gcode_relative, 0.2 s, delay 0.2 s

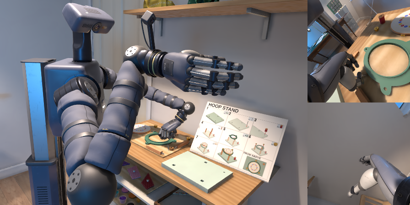R 428 -470 555, 99 -13 0, -13 -99 -7, 96, tips 15 -12 123, 21 106 124, 4 106 125, -13 107 122, -28 104 102. L 448 277 45, -4 4 -100, 97 23 -3, 7, tips 17 -31 106, 18 -62 108, 6 -44 74, -10 -41 66, -21 -39 60. Base. Camera 227 -932 600, 11 96 -26, 99 -10 4

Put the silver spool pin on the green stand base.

T2 G91 G1 X1.8 Y-3.2 Z-9.0 A-3.0 B-0.8 C-4.3 S6.4
